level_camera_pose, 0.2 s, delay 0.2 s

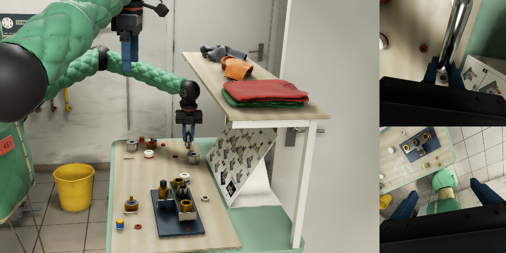R -145 216 1057, 0 100 0, -3 0 -100, 110. L 15 660 1649, 1 100 0, 100 0 9, 21. Camera 1593, 1 35 94, 100 -3 0
R464554514500600500497500400110 L504665662501600500600500509021

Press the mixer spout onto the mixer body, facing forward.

L497654637501600500596499473012
